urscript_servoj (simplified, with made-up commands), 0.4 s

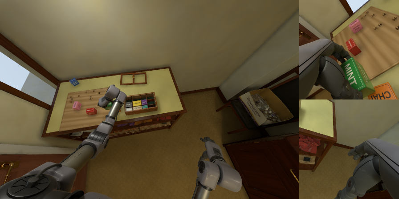R joints -18 0 137 0 -82 0, 349 -269 1102, 0 0 -100, 100 0 0, 96, tips 15 -12 123, 26 105 124, 5 106 125, -16 106 122, -40 102 103. L joints 20 13 69 -22 -104 111, 445 482 1009, 0 0 -100, 49 -87 0, 75, tips 15 0 124, 24 -90 125, 5 -90 125, -12 -42 56, -28 -40 51. Torso joints 688. Base. Camera 220 22 1783, 44 16 -88, 34 -94 0
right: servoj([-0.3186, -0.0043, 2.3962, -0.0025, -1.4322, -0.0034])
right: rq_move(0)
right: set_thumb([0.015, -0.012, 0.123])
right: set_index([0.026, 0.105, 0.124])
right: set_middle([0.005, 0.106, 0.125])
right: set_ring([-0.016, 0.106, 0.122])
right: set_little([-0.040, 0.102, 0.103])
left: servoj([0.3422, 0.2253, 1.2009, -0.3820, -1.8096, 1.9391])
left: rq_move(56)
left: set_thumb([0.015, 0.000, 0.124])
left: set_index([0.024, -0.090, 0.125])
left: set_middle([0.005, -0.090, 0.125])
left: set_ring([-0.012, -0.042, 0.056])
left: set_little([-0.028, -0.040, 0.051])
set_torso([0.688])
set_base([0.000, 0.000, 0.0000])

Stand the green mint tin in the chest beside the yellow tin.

right: servoj([-0.3164, 0.0006, 2.3957, 0.0007, -1.4344, 0.0003])
left: servoj([0.3445, 0.2234, 1.1989, -0.3841, -1.8103, 1.9393])
left: rq_move(95)
left: set_thumb([0.016, -0.018, 0.124])
left: set_index([0.024, -0.080, 0.125])
left: set_middle([0.005, -0.082, 0.124])
left: set_little([-0.027, -0.040, 0.051])
set_base([0.076, -0.075, 0.0000])
